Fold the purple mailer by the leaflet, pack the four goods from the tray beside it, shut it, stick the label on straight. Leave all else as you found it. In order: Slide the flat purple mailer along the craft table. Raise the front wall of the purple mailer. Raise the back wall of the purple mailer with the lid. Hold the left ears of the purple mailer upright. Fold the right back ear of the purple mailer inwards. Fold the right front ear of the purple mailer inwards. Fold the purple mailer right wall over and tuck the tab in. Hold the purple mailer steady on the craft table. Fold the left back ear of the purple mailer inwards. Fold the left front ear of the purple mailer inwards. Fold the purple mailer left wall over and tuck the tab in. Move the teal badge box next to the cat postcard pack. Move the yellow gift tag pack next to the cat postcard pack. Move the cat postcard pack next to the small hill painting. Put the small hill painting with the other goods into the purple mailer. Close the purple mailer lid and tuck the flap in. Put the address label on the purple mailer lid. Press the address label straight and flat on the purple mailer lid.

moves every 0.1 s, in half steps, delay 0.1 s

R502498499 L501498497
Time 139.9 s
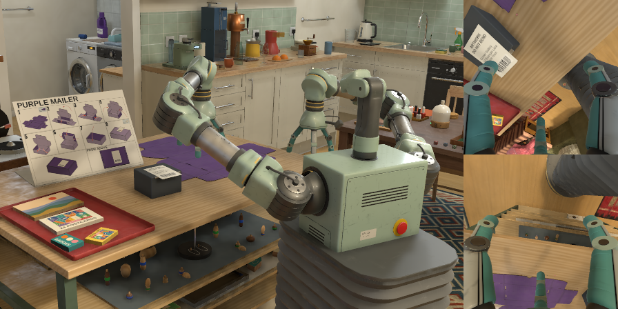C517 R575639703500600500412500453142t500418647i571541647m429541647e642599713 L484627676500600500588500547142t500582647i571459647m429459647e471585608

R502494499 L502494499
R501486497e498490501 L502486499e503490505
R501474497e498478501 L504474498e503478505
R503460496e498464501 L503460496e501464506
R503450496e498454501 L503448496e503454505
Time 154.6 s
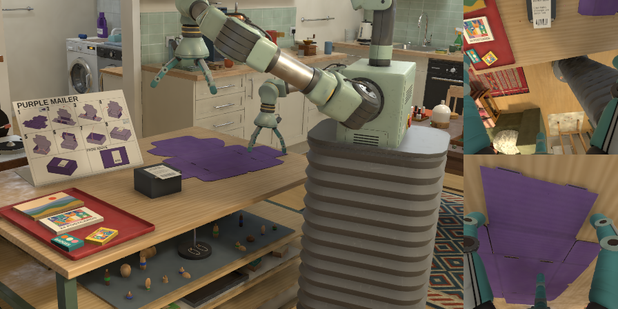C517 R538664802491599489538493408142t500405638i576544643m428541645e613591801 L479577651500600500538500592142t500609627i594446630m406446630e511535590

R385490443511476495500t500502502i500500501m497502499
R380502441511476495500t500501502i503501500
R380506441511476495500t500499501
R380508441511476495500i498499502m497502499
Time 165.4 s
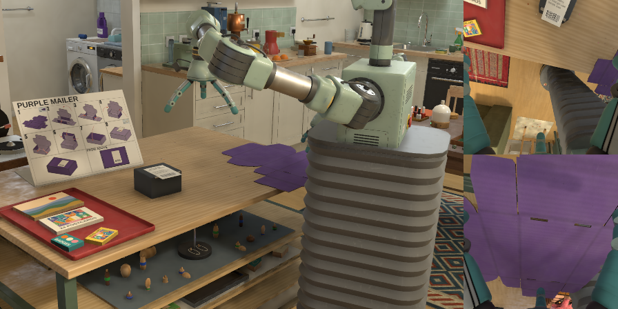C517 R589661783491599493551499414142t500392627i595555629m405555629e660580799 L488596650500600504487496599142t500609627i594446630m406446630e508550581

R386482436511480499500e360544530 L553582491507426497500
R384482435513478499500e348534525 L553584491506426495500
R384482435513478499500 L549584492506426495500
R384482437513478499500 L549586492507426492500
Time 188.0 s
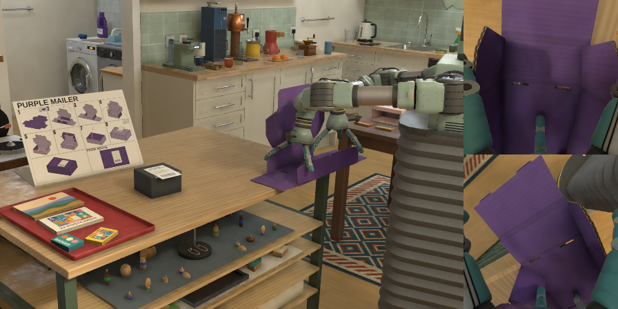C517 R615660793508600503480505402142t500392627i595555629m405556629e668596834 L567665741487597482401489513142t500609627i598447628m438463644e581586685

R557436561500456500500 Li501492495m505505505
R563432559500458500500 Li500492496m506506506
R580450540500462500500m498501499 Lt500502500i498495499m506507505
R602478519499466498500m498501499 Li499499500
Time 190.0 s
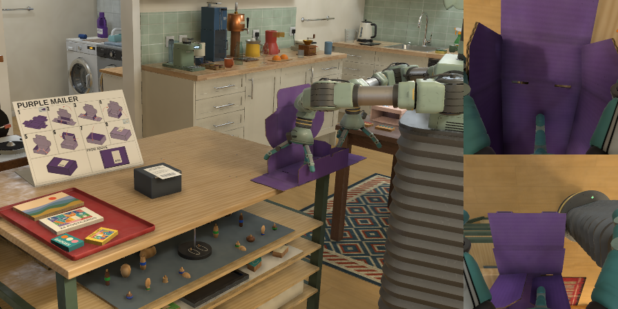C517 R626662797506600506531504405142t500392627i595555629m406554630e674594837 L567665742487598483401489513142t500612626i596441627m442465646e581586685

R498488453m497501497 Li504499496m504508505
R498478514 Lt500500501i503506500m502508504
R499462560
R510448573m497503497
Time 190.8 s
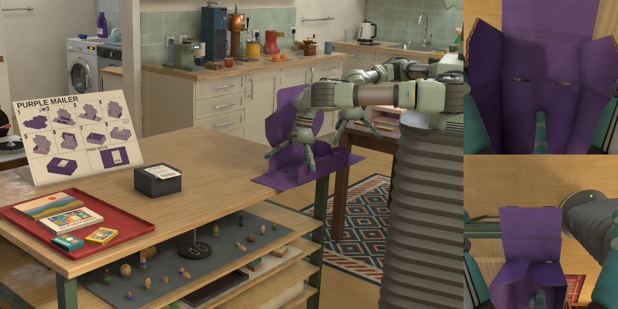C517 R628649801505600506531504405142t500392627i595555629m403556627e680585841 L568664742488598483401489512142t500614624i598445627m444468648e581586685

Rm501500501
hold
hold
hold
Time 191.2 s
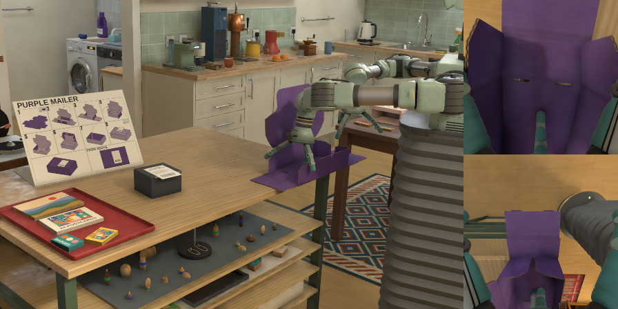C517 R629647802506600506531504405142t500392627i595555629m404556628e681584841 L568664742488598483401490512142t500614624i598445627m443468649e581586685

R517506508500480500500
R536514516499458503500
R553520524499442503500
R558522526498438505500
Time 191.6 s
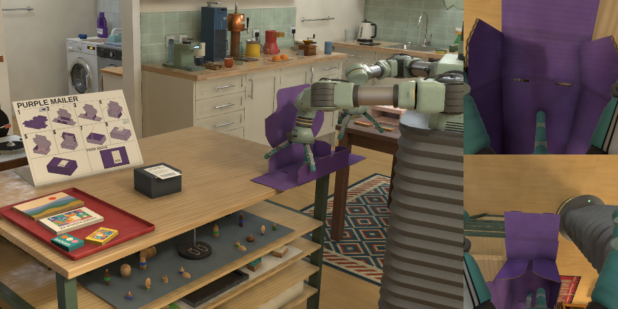C517 R632648804504600507544504410142t500392627i595555629m404556629e687584843 L568664742488598483401490512142t500614624i598445627m443467648e581586685

R559522527497438504500
R557522527497438504500
R557522527499438503500
R557522527499436503500
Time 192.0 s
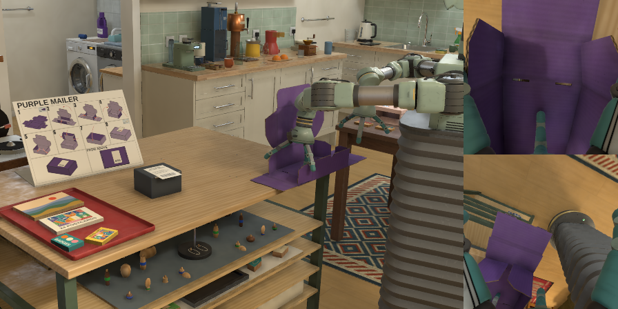C517 R642652809499600506573504432142t500392627i595555629m404556629e700584846 L568664742487598483401489512142t500614625i598445627m443468649e581586685

R557522527500436504500
R557522527497438504500
R558522526497438504500
R559522527497438504500
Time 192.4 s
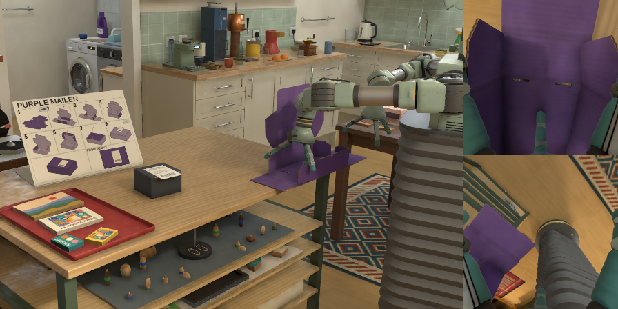C517 R652656813495600504593506463142t500392627i595555629m404556629e715584846 L568664742488598483401490512142t500614625i598445627m443468649e581586685

R559522527497436504500
R557526527500438504500
R549544524499446503500
R540568519499456503500
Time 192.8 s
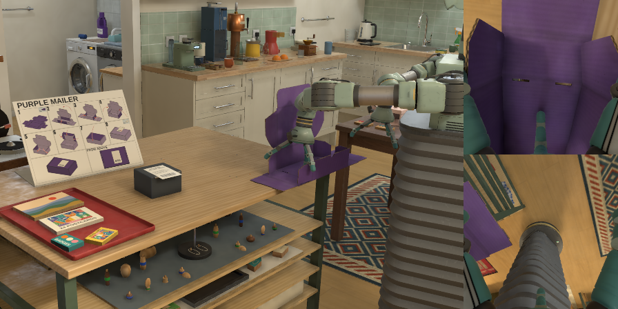C517 R662661818492600501600508498142t500392627i595555629m404556629e729583845 L568664742487598483401489512142t500614625i598445627m443468649e581586685

R523596511498472501500
R511616504
R497624495e452540505
R488620484
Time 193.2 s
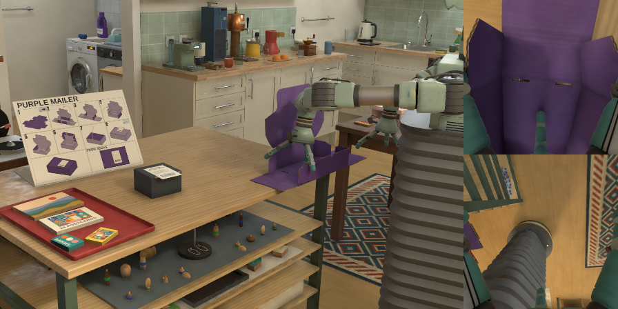C517 R666674820492600498599509514142t500392627i595555629m404556629e729586845 L568664742487598483401489512142t500614625i598445627m443468649e581586685

R463588460
R444548438
R454490449
R480444476
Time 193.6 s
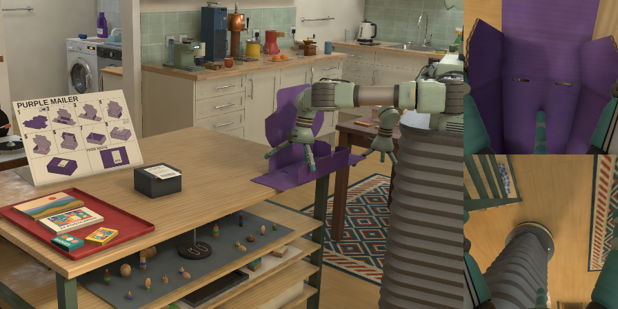C517 R661691815492600498599508514142t500392627i595555629m404556629e717594845 L568664742488598483401490512142t500614625i598445627m443468649e581586684

R501414493501508497500
R507404492502516495500
R502404477502524490500
R495406465501528488500
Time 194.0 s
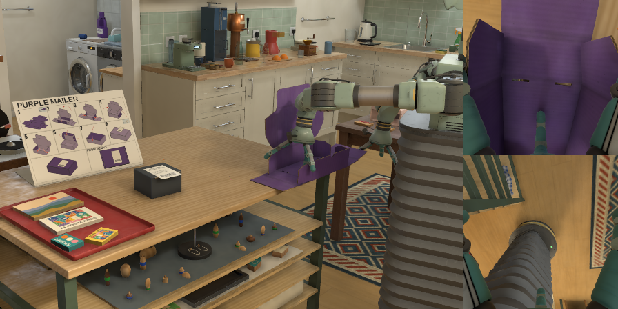C517 R659678811493600499599507508142t500392627i595555629m404556629e717589846 L568664742487598483401489512142t500614625i598445627m443468649e581586685

R483408459499532485500e453472504
R472412458499534485500t500499500e435468504
R460414457498534486500t500499499e425474500
R452420454498534486500t500498499e414476496
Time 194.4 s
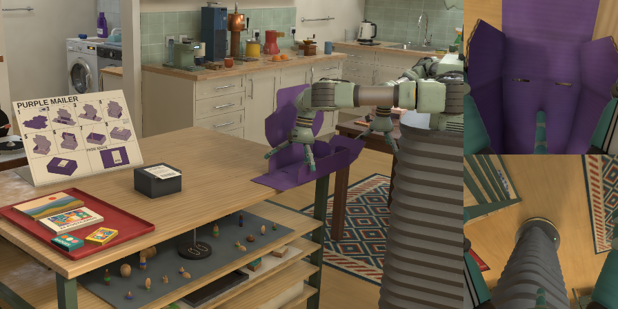C517 R658664806500600500600500492142t500392628i595555629m404556629e711586846 L568664742488598483401490512142t500614625i598445627m443468649e581586685

R447424452498532486500 Lt500496502i500498499m489493496
R443428449496532486500 Lt500495503i500497499m485490494
R440434447497532488500t500499499 Lt500495502i500496498m483489493
R437438446497532488500 Lt500495502m482489493
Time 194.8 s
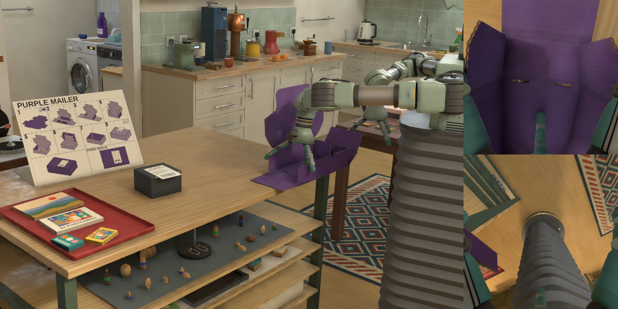C517 R650652798507600498596492473142t500390627i595555629m404556629e697582845 L567665741487598483401489512142t500611626i598443626m442466646e581586685

R433448443496532491500 Lt500497502i499502502m485493496
R430456440497532495500 Lt500501501i500505502m490496499
R427464439499532498500t500500499
R425472438499532498500
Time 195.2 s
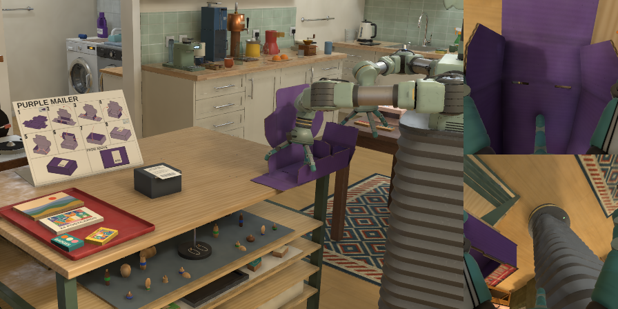C517 R639643789512599494589487455142t500390627i595555629m404556629e682580842 L567665741486597482401488512142t500609627i598442625m440464644e581586685

R422478437500530500500
R426484440500528500500
R447490457500520500500
hold
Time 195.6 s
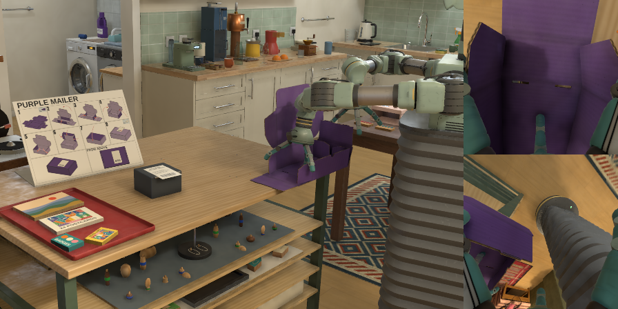C517 R627639779511599492579486440142t500392628i595555629m404556629e667580835 L567665741486597482401488512142t500612626i597445628m440465644e581586685

Rt500497498
R497500499
Rt500497497
hold
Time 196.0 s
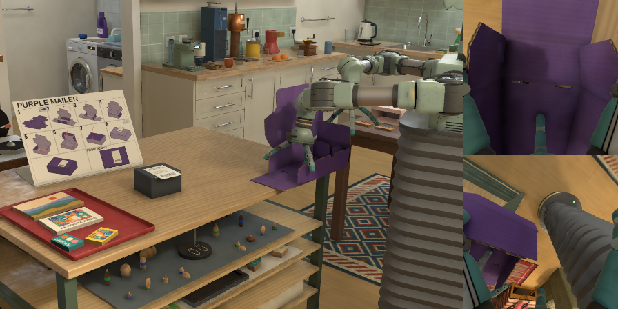C517 R623638776511599491576486436142t500391628i595555629m404556629e664580833 L567665741486597482401488512142t500612626i597445628m440465644e581586685

hold
Rt500496498i495497504m504497504
Ri486492512m516491513
Ri482490513m518490513
Ri482489511m518489512
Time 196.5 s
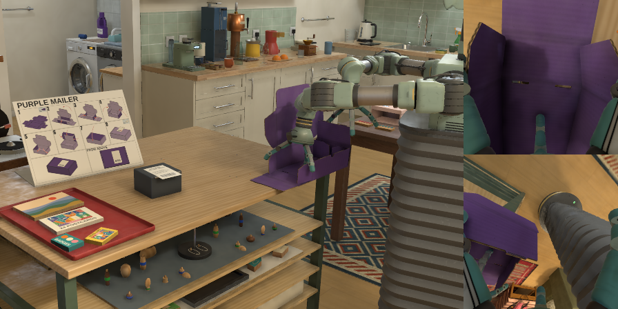C517 R623638776511599491576486436142t500389626i587550636m413550636e664580833 L567665741486597482401488512142t500612626i597445628m440465644e581586685

Rt500501502i481489510m519489510
Rt500511510i480489508m520488508
Ri480489506m520488506
Ri481489504m518490504
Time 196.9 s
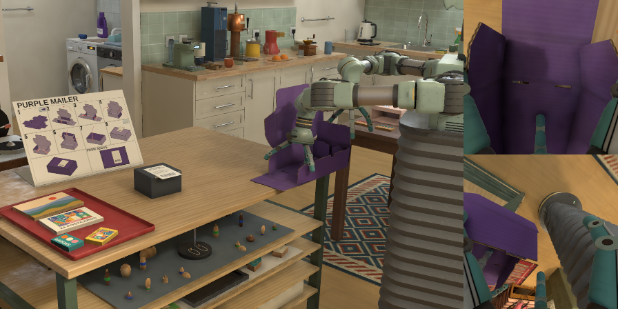C517 R623638776511599491576486436142t500394632i563537648m437537649e664580833 L567665741486597482401488512142t500612626i597445628m440465644e581586685

Ri485491502m515492502
Ri488493500m511493500
Ri491495499m508495499
Ri493496498m507496498
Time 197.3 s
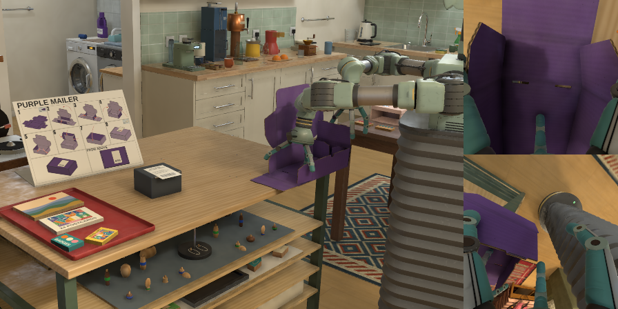C517 R623638776511599491576486436123t500399636i546527651m453527651e664580833 L567665741486597482401488512142t500612626i597445628m440465644e581586685

Ri493496498m507496498
Ri494496497m506496497
R500502500500486500500i495497497m506496497
R501508502499464503500i497498498m504498498
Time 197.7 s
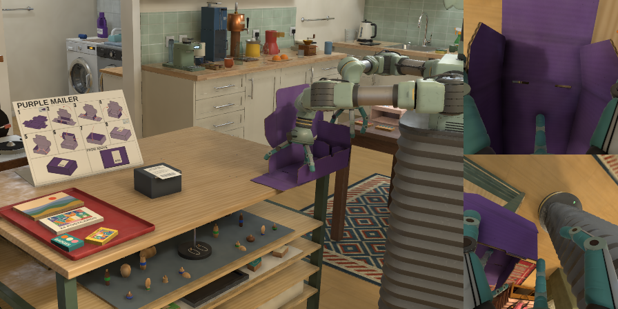C517 R623638776511599491576486436108t500399636i536521648m463521648e664580833 L567665741486597482401488512142t500612626i597445628m440465644e581586685

R503514505501442506500
R504520509501430513500
R503522512502428519500
R502524514501428526500
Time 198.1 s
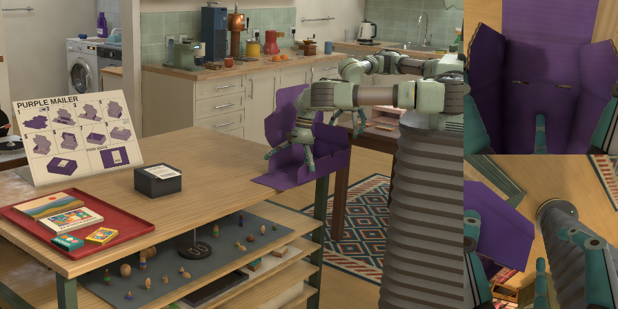C517 R624641778508600495592490463104t500399636i534520646m465520647e665579834 L567665741486597482401488512142t500612626i597445628m440465644e581586685

R500524513497428532500
R498522514494430534500
R496520515490432536500
R493518514486432535500
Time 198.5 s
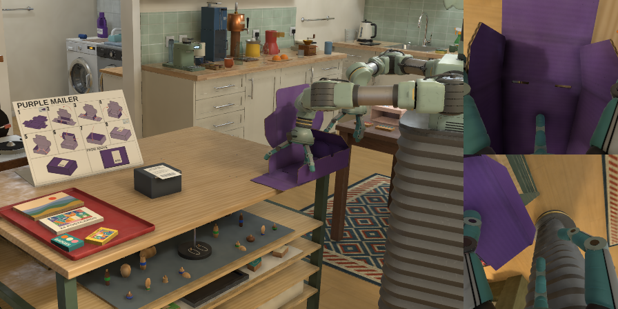C517 R623645780492599493600508502104t500399636i534520646m465520647e674581838 L567665741486597482401488512142t500612626i597445628m440465644e581586685

R491518513481434535500
R486518513477434535500
R484518512474436534500
R481520511470438534500
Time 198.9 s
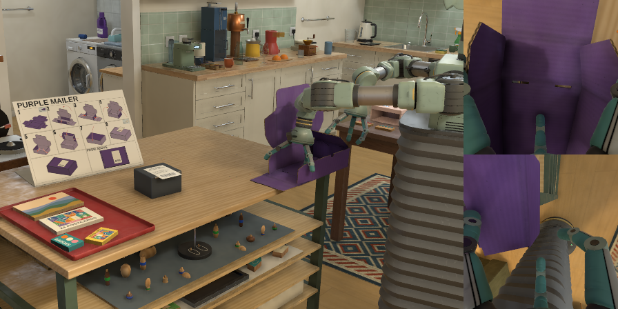C517 R622647782479596479590527533104t500399636i534520646m466520647e684585842 L567665741486597482401488512142t500612626i597445628m440465644e581586685

R474520506472444529500
R466520498479452525500
R456522487492466517500e472516491
R450526477509478509500
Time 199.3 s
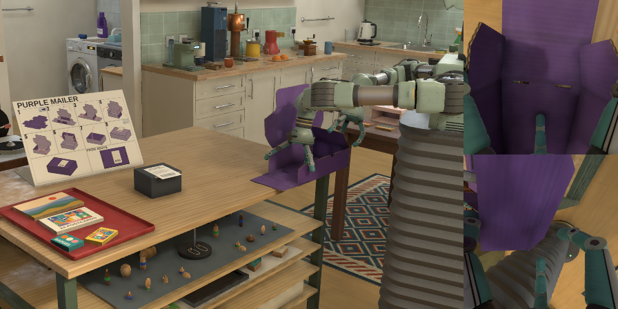C517 R618650783474586456569548554105t500399636i534520646m466520647e692590844 L567665741486597482401488512142t500612626i597445628m440465644e581586685

R452534474526488494500
R458542482546492481500
R471546494559496470500i500500501m500498500
R486558509566498462500t500501501i502496501m501496500
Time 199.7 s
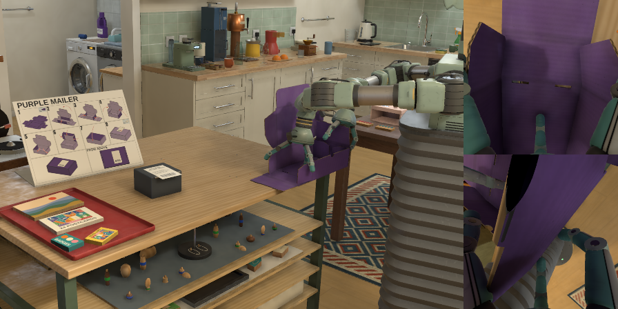C517 R610656779480592467563538568106t500399636i532523646m465523647e674588838 L567665741486597482401488512142t500612626i597445628m440465644e581586685

R496560515555500467500i504491501m503491499 Lt500500501i501498498m500500503
R497544512535500481500i505485500m505484499 Li502496497m504502504
R499522507i502484500m506480498 Lt500499501i503495495m507504505
R498518505505500497500i501483499m507478498 Lt500496502m507504505
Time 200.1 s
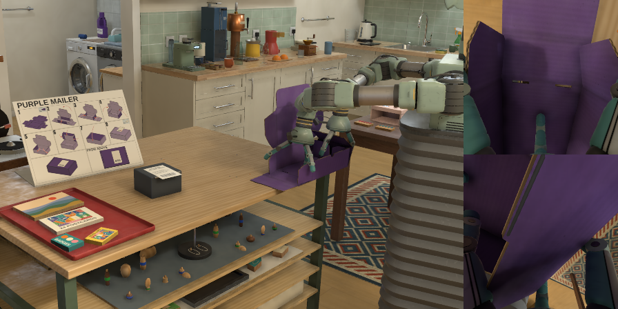C517 R610662782496600495567507574108t500398636i534524647m465523646e661584831 L568665741486597482401489512142t500614625i598443625m441466646e581586685

Lt500494503i501498498m507505505
Lt500494503i501500498m505504504
hold
hold
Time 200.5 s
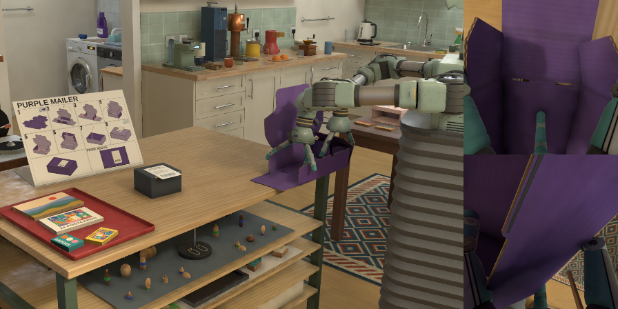C517 R611662783497600496567505574104t500398635i533519647m465518646e660584831 L568664742487598483401489512142t500609627i597442626m444468648e581586685

R492514497
hold
Rt500520510i494497498m506498499
R492506497502500499500t500531513i491495498m509497498
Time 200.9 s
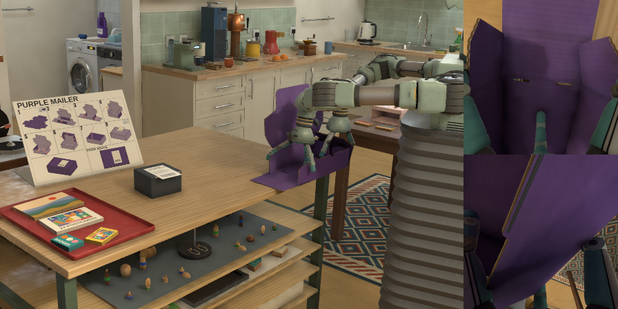C517 R610662782497600496567505575104t500398635i533519647m466518646e660583831 L568664742487598483401489512142t500607628i594445629m443468648e581586685

R492496497504500498500
R494484496505500496500t500514504i494491498m509492498
R494472496505500496500t500504501i492491498m509492498
R496446497505500496500
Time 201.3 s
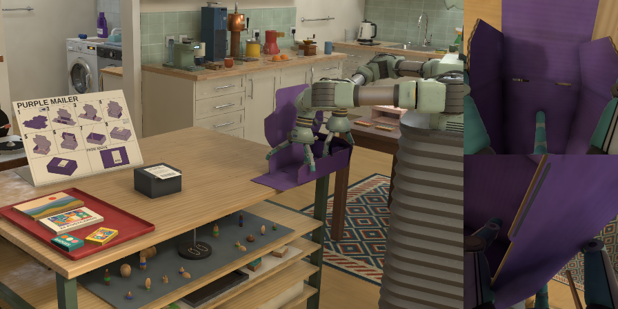C517 R610661782498600498566502575080t500426647i527522645m471521645e658582829 L568664742487598483401489512142t500607628i594445629m444467648e581586685

R497416499
R497392499t500503501i501495500m500496500
R500384500t500513500i494493499m506493499
R508388507t500514500i502499500m499499500
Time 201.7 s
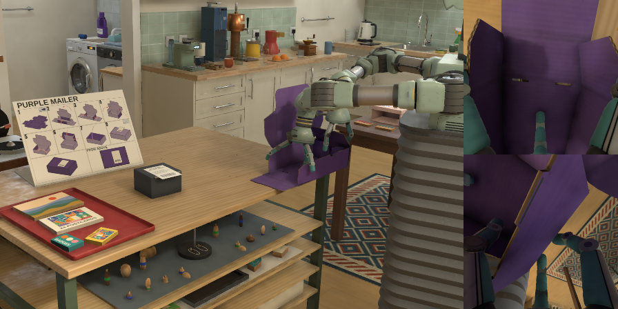C517 R609651782499600500566500575070t500428648i522516645m476516644e658575829 L568664742487598483401489512142t500607628i594445630m444467648e581586685

R517398518499504498500t500512499i501499499m500499499
R529420524498520496500t500509499i502500499m499500499
R538446524500538496500t500507500i499499499m502499499
R541472516501558493500t500506500i497498499m503498499
